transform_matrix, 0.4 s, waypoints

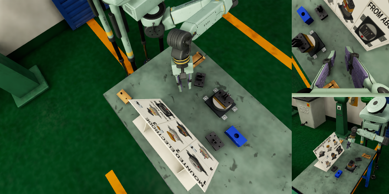R 598 -144 148, 35 -13 -93, -65 -74 -14, 27. Base. Camera 808 -444 949, -34 15 -93, 65 75 -12
matrix: 0.673 -0.654 0.346 0.598 -0.655 -0.744 -0.133 -0.144 0.344 -0.137 -0.929 0.148; gripper: 0.027
base: 0.000 0.000 0.000

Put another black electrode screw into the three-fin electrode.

matrix: 0.756 -0.598 0.266 0.492 -0.551 -0.801 -0.234 -0.242 0.353 0.030 -0.935 0.129; gripper: 0.030
